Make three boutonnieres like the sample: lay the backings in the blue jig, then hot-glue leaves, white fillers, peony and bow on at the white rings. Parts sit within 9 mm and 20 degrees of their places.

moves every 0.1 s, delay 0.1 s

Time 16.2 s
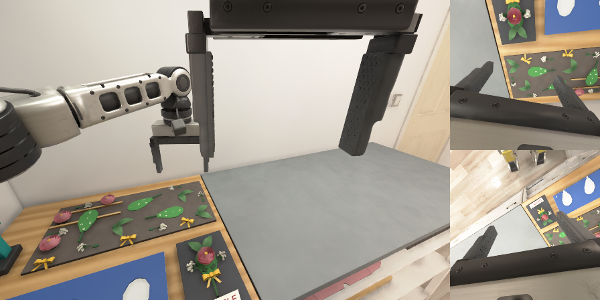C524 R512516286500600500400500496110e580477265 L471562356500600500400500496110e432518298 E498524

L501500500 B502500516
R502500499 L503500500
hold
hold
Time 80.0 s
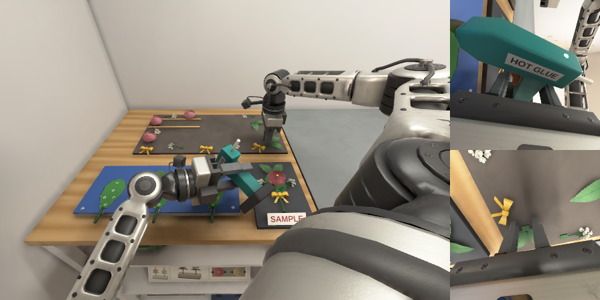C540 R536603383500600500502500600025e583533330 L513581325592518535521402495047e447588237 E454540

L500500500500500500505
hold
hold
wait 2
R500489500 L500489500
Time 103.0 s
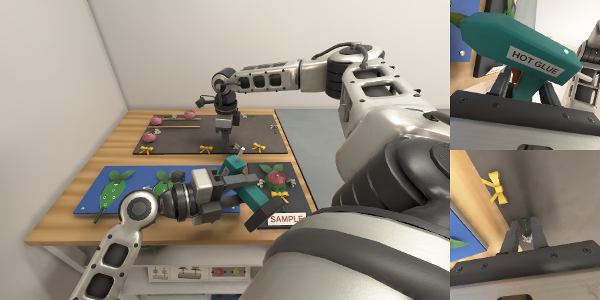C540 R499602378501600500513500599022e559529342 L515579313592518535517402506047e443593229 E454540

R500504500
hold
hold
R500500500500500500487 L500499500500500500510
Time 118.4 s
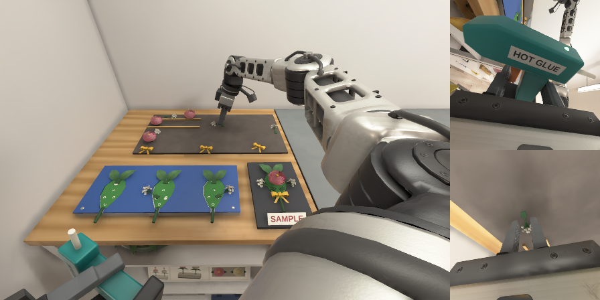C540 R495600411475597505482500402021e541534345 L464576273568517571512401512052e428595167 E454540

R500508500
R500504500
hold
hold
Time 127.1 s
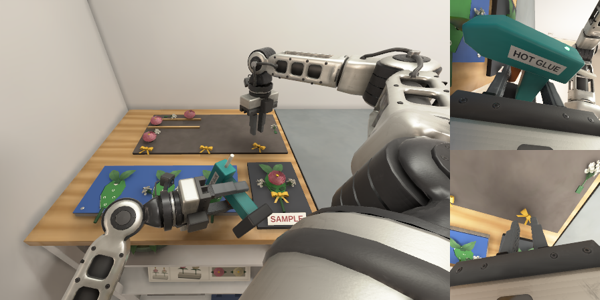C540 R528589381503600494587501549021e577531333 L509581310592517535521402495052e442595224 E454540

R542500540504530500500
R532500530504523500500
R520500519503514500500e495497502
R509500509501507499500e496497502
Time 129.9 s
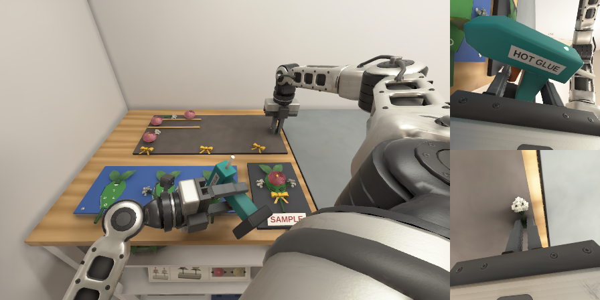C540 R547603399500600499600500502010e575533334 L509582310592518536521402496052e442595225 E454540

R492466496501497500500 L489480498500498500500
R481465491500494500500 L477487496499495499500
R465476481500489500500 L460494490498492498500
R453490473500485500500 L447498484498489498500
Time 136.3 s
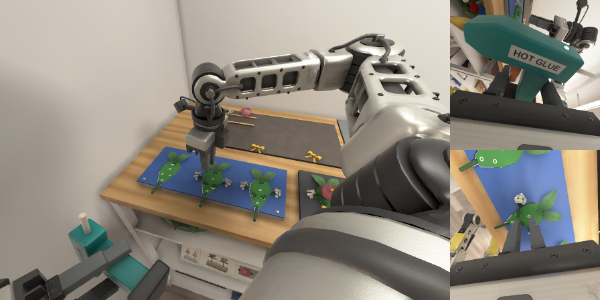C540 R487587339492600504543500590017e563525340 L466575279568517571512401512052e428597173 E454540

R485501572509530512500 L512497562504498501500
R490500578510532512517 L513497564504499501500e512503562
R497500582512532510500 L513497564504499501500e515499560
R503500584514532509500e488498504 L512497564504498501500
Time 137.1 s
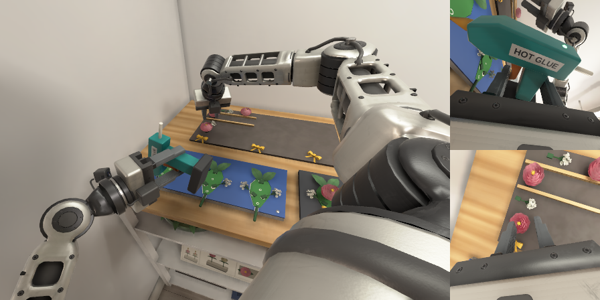C540 R488587409492585551599500515034e553528343 L476574333565510575515401500053e438594224 E454540

R534498569515531500500 L502516517
R535498561514529498500 L499511506501499500500
R530498546512523498500 L499506500
R522499530509516498500
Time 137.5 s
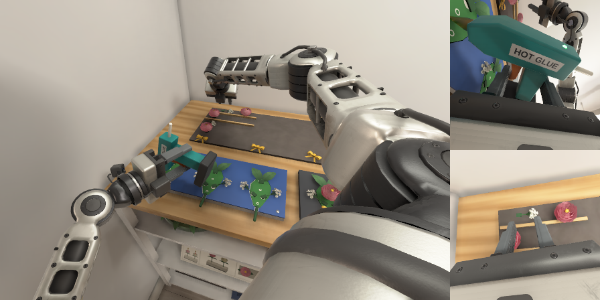C540 R500586433515575564598500478034e542531345 L477579338565509576515401499053e440593227 E454540

R513499515505509498500
R505499505502503499500
hold
R500500500
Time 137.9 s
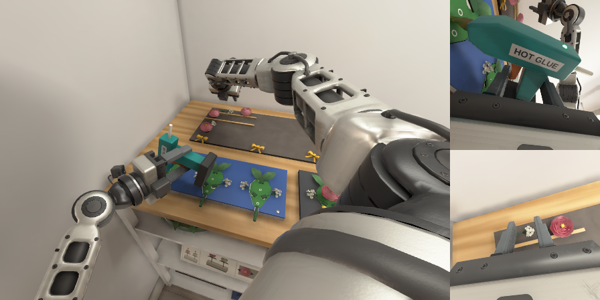C540 R505586438523571567594500467034e535533345 L477579338565509576515401499053e440594227 E454540

hold
L500499500500500500490
R500504499
R500510499500499500500
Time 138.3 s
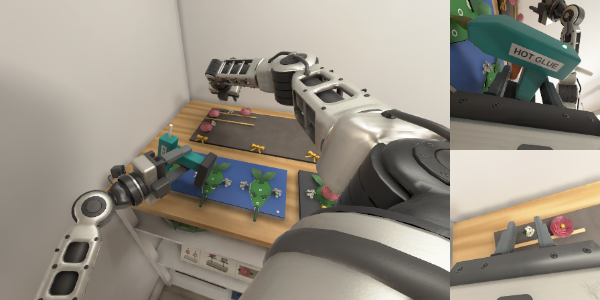C540 R505586438523571567594500467034e534533345 L476579338565509576515401499046e440594227 E454540

R501518499500498500500
R501524499e498507499
R500524499500499500500 L500500500500500500496
R499520499
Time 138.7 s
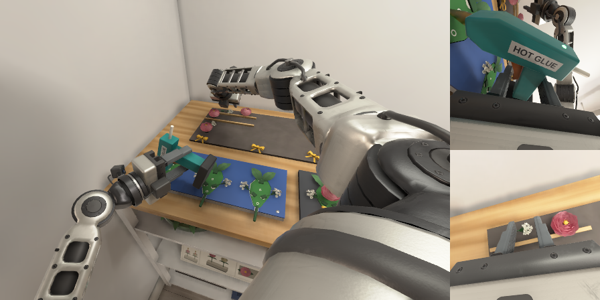C540 R505596438522571567595500469034e533537345 L477579338565509576515401499046e440594227 E454540

R500515500
R500509500
R500504500
hold
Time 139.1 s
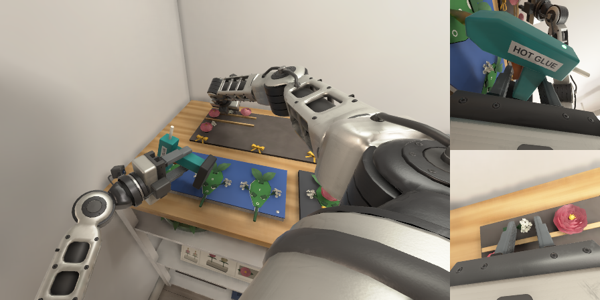C540 R505600438522571567595500469034e532539344 L477580338565509576515401499046e440594227 E454540

R500500500 L500499500
R500500500500500500485 L500499500500500500510
L500499500500500500506
hold
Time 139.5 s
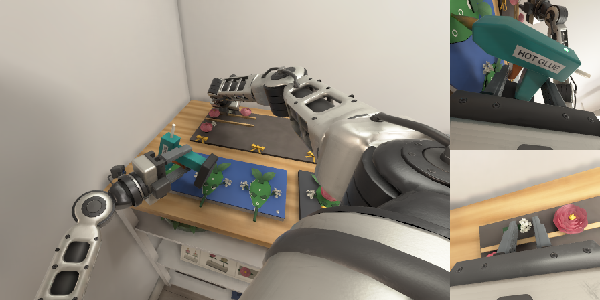C540 R505601438522571567595500469022e532539344 L477579338565509576515401499054e440594227 E454540

hold
hold
R500500499500500500496
hold
R500500500
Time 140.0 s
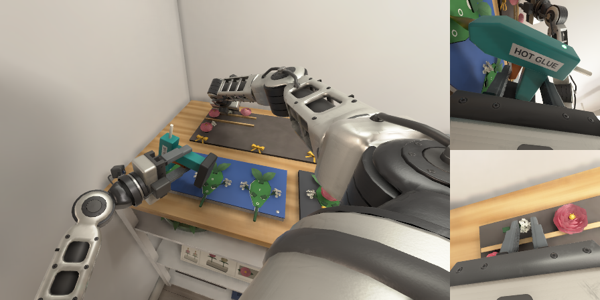C540 R505601438522571567595500469021e532539345 L477580338565509576515401499052e440594227 E454540

hold
R500499500 L500499500
R500490500 L500491500
R500479500 L500481499
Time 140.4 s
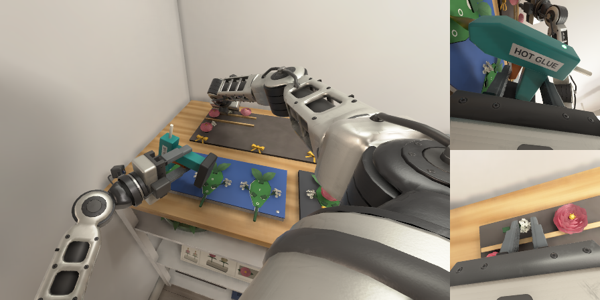C540 R505600438522571567595500469021e532539344 L476579338565510576515401499052e440594227 E454540

R494469500500496500500 L499480491
R484464500500489500500 L496487481499500499500
R469472497500480500500 L492495464498501499500
R454487494500471500500 L489500448497501499500e489516458
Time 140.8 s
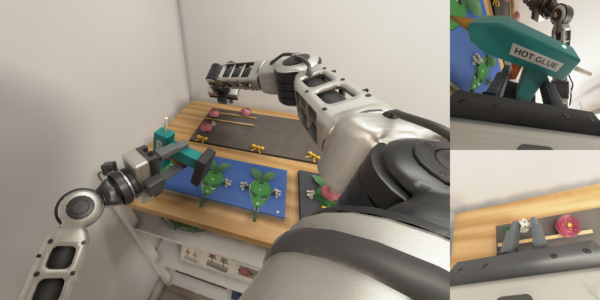C540 R498586437511571570599500485021e537532345 L475572330565510575515401501052e436595222 E454540

R445497488501466500500 L488504438496501499500e489517448
R442500482501463500500 L488504435496501499500e488513443
R444500475500463500500 L488504434496502499500e488507440
R446500469500463500500 L488504434496502499500
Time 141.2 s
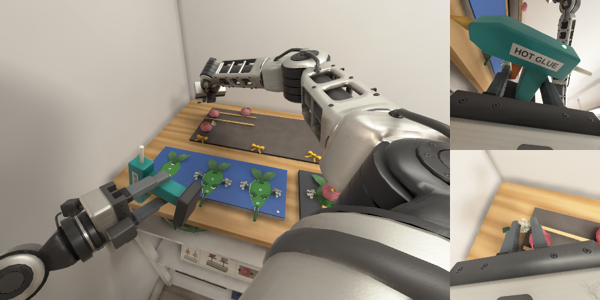C540 R477585432479571568595499530021e539532345 L471574306566513574514401506052e432600205 E454540

R449500462500463500500 L488504435496502498500
R452501457500463500500 L488504437497502498500
R457500452500462500500 L491503450497502499500
R462500448500462500500 L494502466
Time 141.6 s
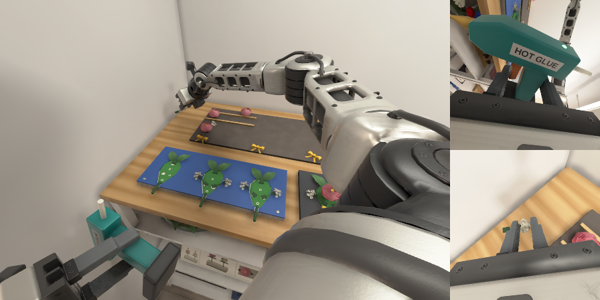C540 R454586412444571543561500579021e541534345 L465576277568516572512401511052e428597172 E454540

R468500444500463500500 L497501483
R474501441500463500500
R481501439500462500500 L500500499
R487501438500462500500e499506500
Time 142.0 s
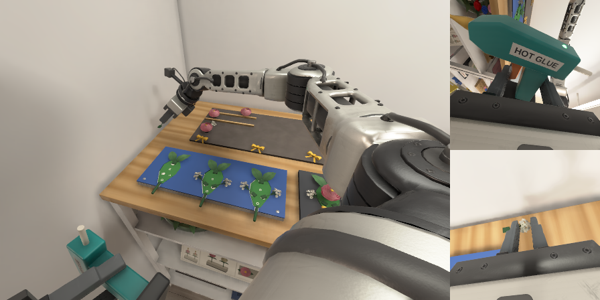C540 R443586387430571508511500599021e542538345 L465576273568517571512401512052e428595167 E454540

R493500437500462500500
R500500438500462499500 L499499500
R507501441500463499500
R512501445500464499500
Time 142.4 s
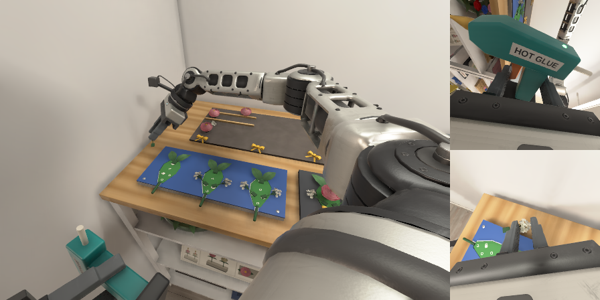C540 R442585361435571471458499591021e542540344 L465576273568517571512401512052e428595167 E454540

R513501457500471499500
R511501472499480499500
R507501486499490500500
R503501495500496500500
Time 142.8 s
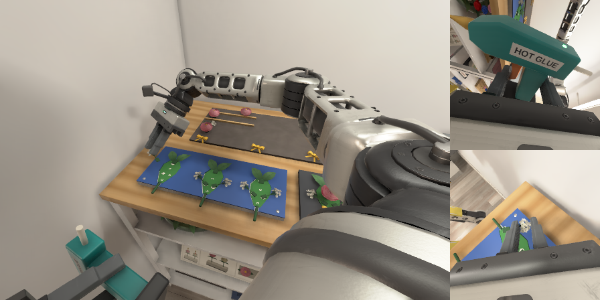C540 R447585349447571453433500574021e541541344 L465576273568517571512401512052e428595167 E454540

hold
hold
R500505501
R499511502500501500500
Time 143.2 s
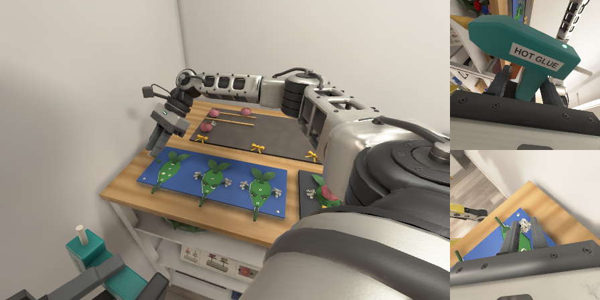C540 R447586348448571452432500573021e541542344 L465576273568517571512401512052e428595167 E454540

R499518502
R500522502
R500522501
R500518500
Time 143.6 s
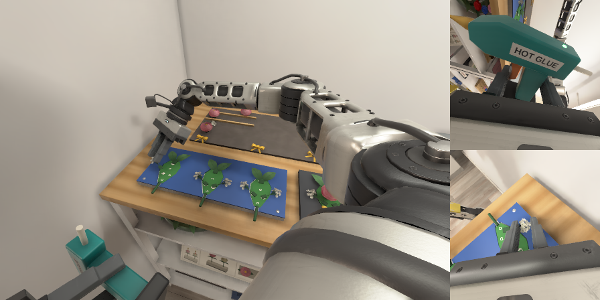C540 R447595349448571452432500574021e540545344 L465576273568517571512401512052e428595167 E454540

R500512500
R500508500
hold
R500502500500500500512
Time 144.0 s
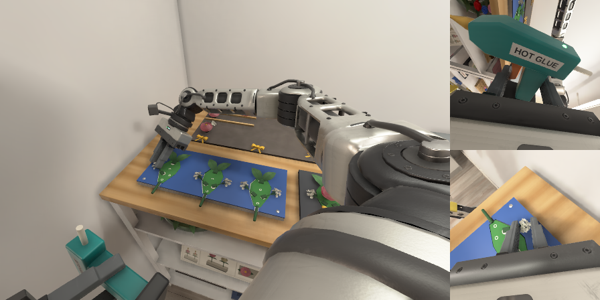C540 R447598349448571452432500574021e539547344 L465576273568517571512401512052e428595167 E454540

hold
hold
hold
hold
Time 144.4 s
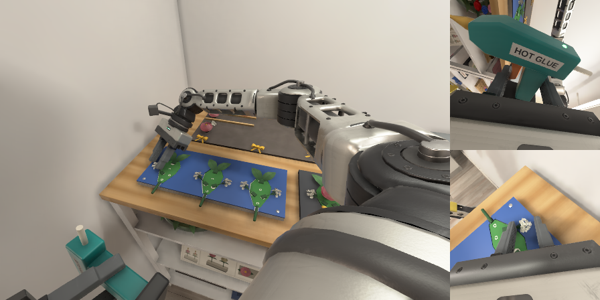C540 R447598349448571452432500574033e539547344 L465576273568517571512401512052e428595167 E454540

hold
R500489500 L500494500
R501477501500501499500 L501489501
R502469510501505499500 L503490509
R505470522502510498500e509481502 L506495520501500500500
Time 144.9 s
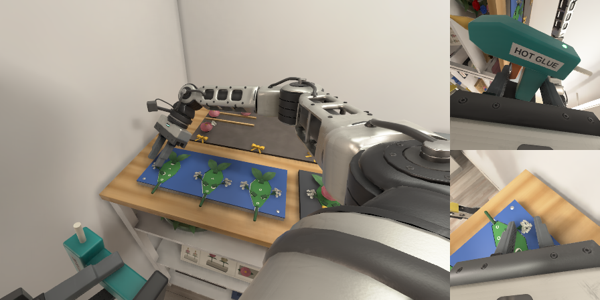C540 R447594349448571452433500574033e540545344 L465574273568517571512401512052e427595168 E454540

R511481541503519497500 L510499537502499500500e508512540
R518494557503527495488 L514499551504499501500e512514553
R527501567502532493500 L517499559504499501500e512510560
R533501570502534493500 L517499562504498501500e513504559
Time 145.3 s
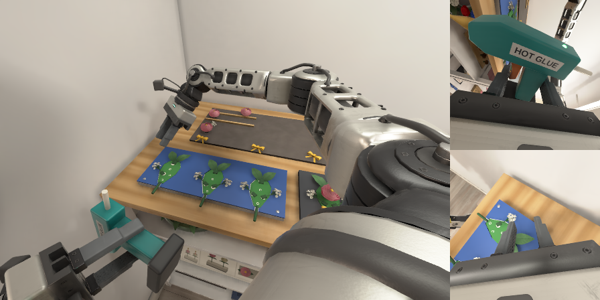C540 R452586369441576473459500591021e546538344 L469573291567514572513401508052e430600191 E454540

R539501569502534492500 L517499562504498501500e515499557
R544501566501534492500 L518499561504498501500e516495555
R547501562500533492500 L517500561504498501500e517491552
R547501555500531493500 L516501558504499501500e517488547
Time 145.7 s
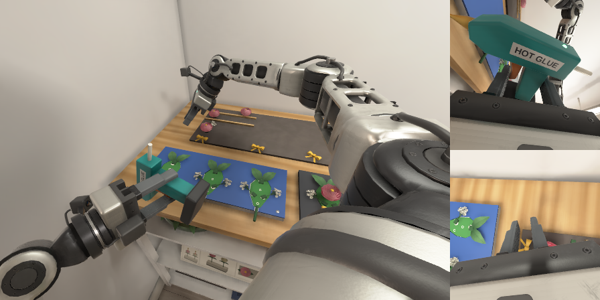C540 R469586397444583504509501600021e550535344 L477573317566511575514401503052e436598214 E454540

R538500540500523495500 L513509546503499501500
R525500524499515497500 L509517531502499500500
R512500510499507498500 L503517516
R503500503500502499500 L500511505501499500500
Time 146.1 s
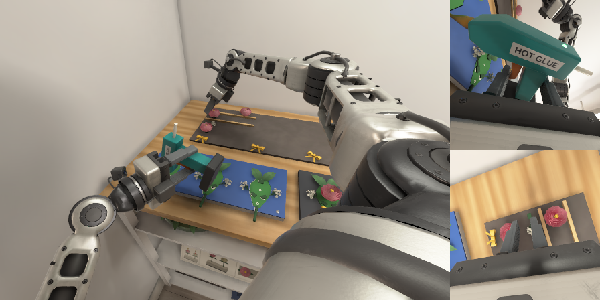C540 R483587412453586518537500593021e551534344 L481576333565509575515401500052e440595224 E454540

L499506500
hold
hold
L500500500
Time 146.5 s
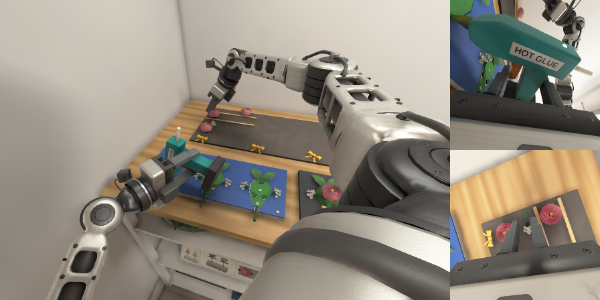C540 R483587413454587519539500592021e551534344 L481579335565509576515401499052e442596224 E454540

R499501500 L500500500500500500490
R493505502500499500500
R487512504500498500500 L500499500
R483520505500498500500
R485525505500498500500
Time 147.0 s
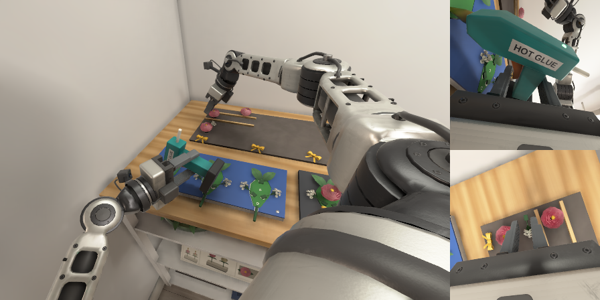C540 R481589414454587519537500593021e547535344 L481580335565509576515401499045e442596224 E454540

R491524504
R497520502
R500514500
R500508500
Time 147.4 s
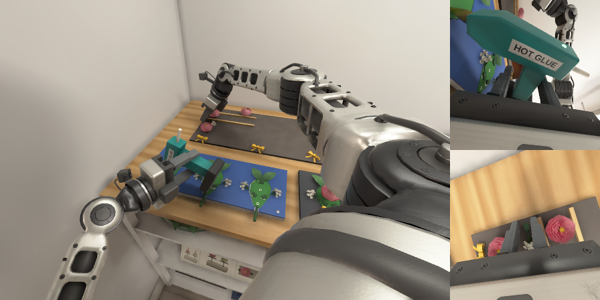C540 R477599415453587518535500594021e539540344 L481579335565509576515401499045e442596224 E454540

R500503500
R500501500
hold
R500500500500500500487 L500500500500500500510
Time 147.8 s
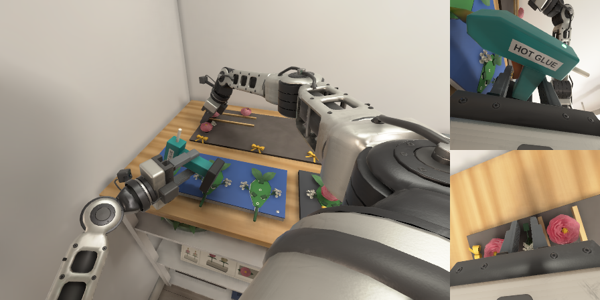C540 R476601415453587518535500593021e538541344 L481579335565509576515401499045e442596224 E454540

L500500500500500500507
hold
hold
L500499500500500500497
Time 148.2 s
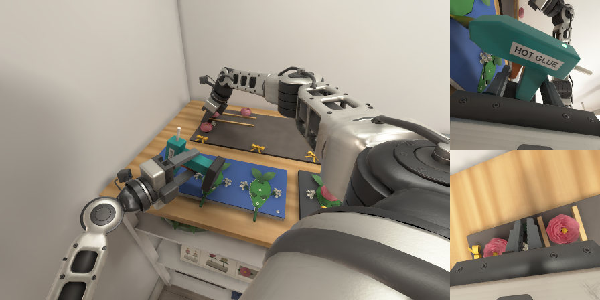C540 R476601415453587518536500593009e538541344 L481580335565509576515401499053e442596224 E454540

hold
hold
R500488500 L500489499
R500476498 L500480498
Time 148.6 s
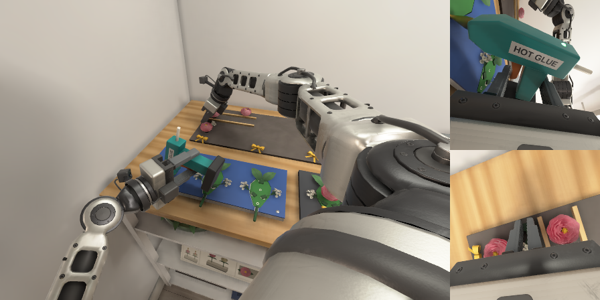C540 R476601415453587518535500593009e538541344 L481580335565509576515401499051e442595224 E454540

R498466490500498500500 L497481490
R495466479500495500500 L494488480499500500500
R489476462500490500500 L489496463498501499500
R486491447500487500500 L485500448497501499500e487514458
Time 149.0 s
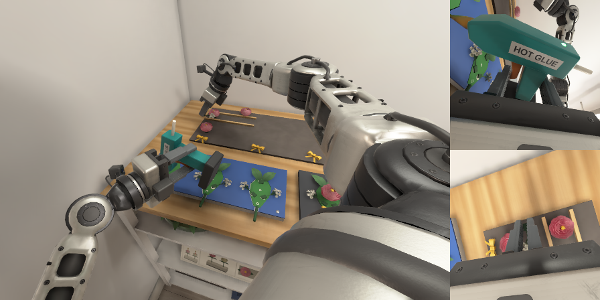C540 R475589411453587516532500595009e545535344 L480573331564510576515401500051e439595223 E454540

R484499439500485500500 L482504439496501499500e486513448
R483500437500484500500 L482504437496502499500e485508444
R483500437499484500500 L482504437496502499500e485503442
R483501437499484500500 L483504437496502499500e486498439
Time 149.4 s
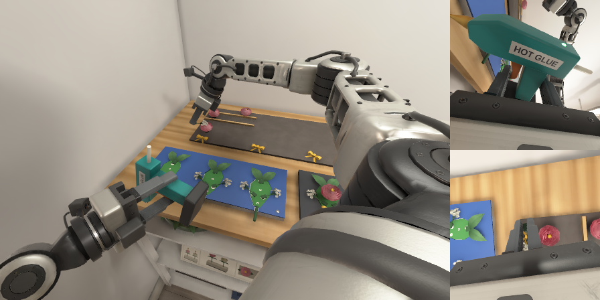C540 R469587387451587507512499599009e556533343 L473574307566513574514401505051e433600202 E454540

R483501436499484500500 L483503438496502498500e488493437
R484500436500484500500 L484503442496502499500
R484500438500484500500 L488503455
R485500442499485500500e493497503 L492502471499501499500
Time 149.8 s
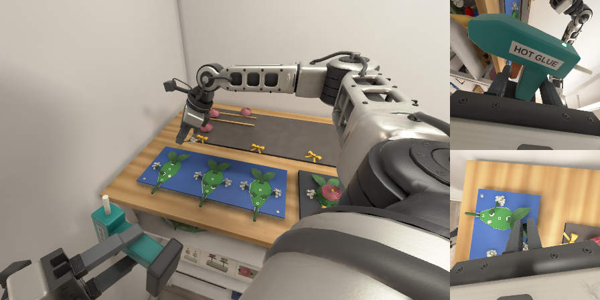C540 R462587357451587494486499599009e558533342 L466576278568517572513402512051e427596171 E454540

R489501455499488500500 L496500487
R493500471500492500500 L498500496
R497500486 L500500500500500500500
R499500495
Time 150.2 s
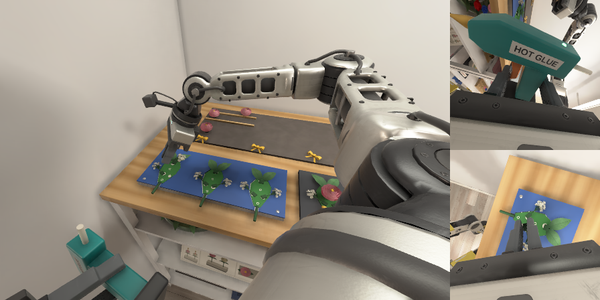C540 R458587340452587486471499596009e556532343 L464576273568517571512401512051e427594167 E454540

R500500499499500500500
L500499500
hold
R500501500
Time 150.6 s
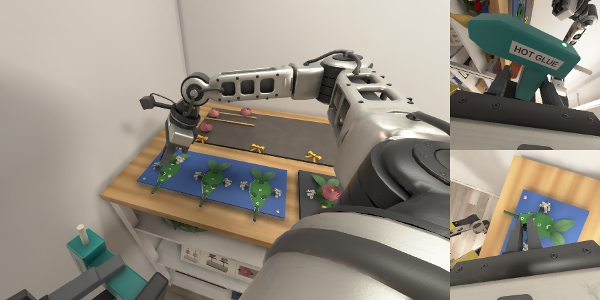C540 R458587339452587486471500596009e556532343 L464576273568517571512401512051e427595167 E454540

R499505501
R499510501
R500517501
R500522500
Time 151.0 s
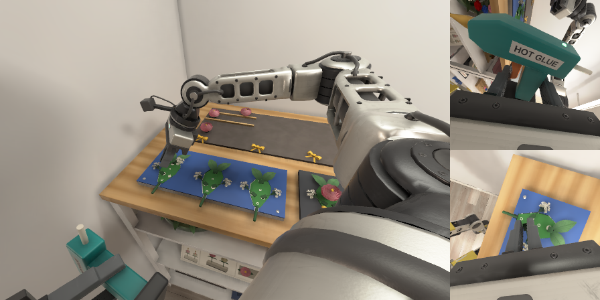C540 R458589340452587486471500596009e555533343 L464576273568517571512401512051e427595167 E454540

R500521500
R500517501
R500512500
R500507500
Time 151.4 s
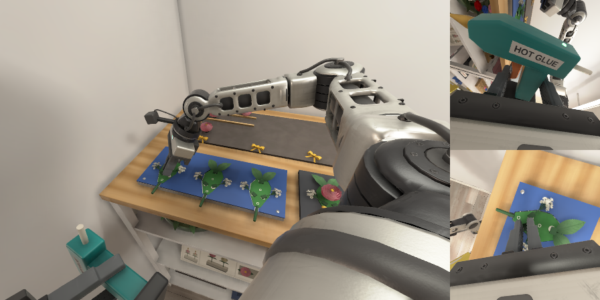C540 R458597340452587486471500596009e555536343 L464576273568517571512401512051e427595167 E454540

R500503500
R501502500500500500508
hold
R500501500
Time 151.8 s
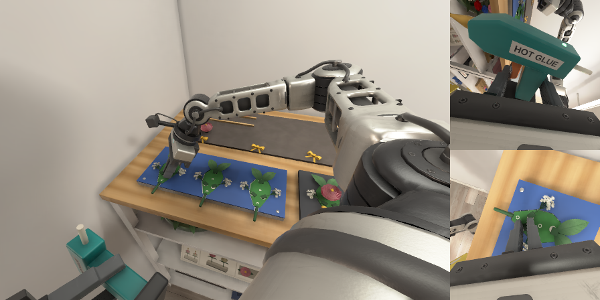C540 R458599340452587486471500596017e554536343 L464576273568517571512401512051e427595167 E454540

hold
hold
hold
R500490500 L500494500
R500478502 L500489501
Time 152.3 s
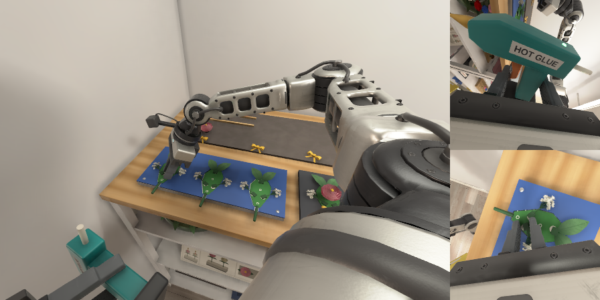C540 R458599340452587485471500596017e554536343 L464576273568517571512401512051e427595167 E454540

R500470510501504500500 L502491509500501501500
R501472521500510500500 L505496521501502501500
R503483541500519499500 L509499538502504501500
R505493558500527499540e499494501 L513499552502505501500
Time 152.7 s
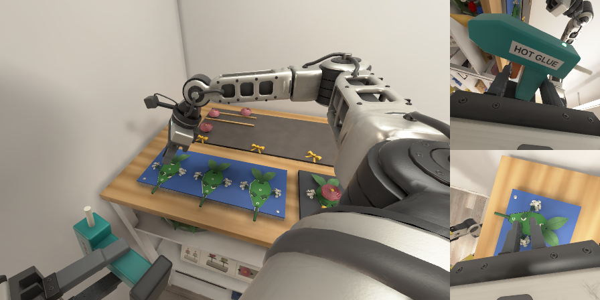C540 R458588346451587491481500598017e556533343 L466573279569517570513401511051e425596174 E454540

R509499568500531498540e497495501 L515499561502506502500
R513500571500533498540e493496502 L515500563502506502500
R517501570500533498516 L515500563503506502500
R520500569500534499500 L515500563503506502500
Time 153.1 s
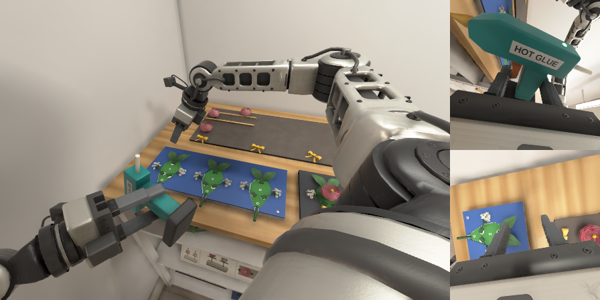C540 R463587379456588515533500595063e554531343 L473573308576517563517402506051e426596209 E454540

R523500567500534499500 L515500562503506503500
R525500564499534499500 L514501559503506503500
R528500561499533499500 L511509548502504502500
R530500558499533498500 L508517533501503501500
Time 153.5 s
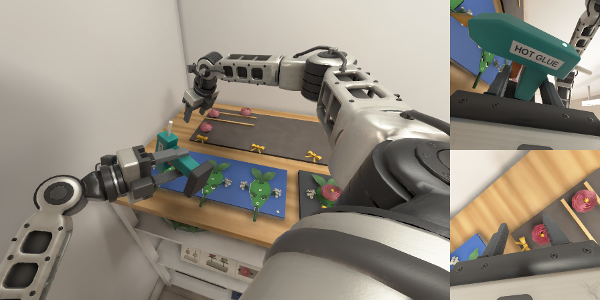C540 R473587406469589533574501568063e547531344 L478574332581518556521402501051e432587232 E454540

R530500552499533498500 L504517517
R528500546499530499500 L500512506
R522500533500523499500 L499506501
R514500520500515500500
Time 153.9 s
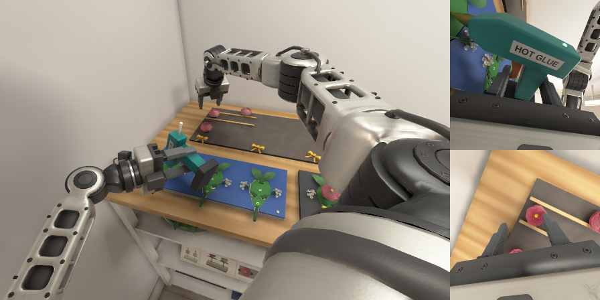C540 R484587424485590540594501534063e537532345 L479580337581518555521402500051e435585236 E454540

R507501509500507500500
hold
R500500500
hold
L500499499500500500503
